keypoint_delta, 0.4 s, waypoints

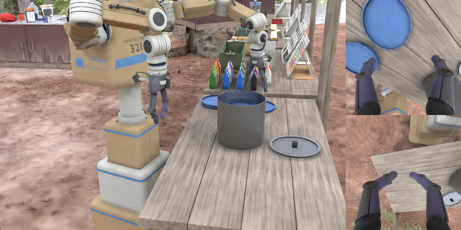R -58 471 1203, 0 100 0, 42 0 91, 27, tips 0 -22 146, 0 21 146. L 382 577 1853, -1 100 0, 49 0 -87, 126, tips 0 73 146, 0 -72 147. Base. Camera 722, -1 36 93, 100 3 0

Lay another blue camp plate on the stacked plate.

R500500500499500496502500504t500500500i500499500 L534564587524501517477501484t500500500i500500500 B500500500
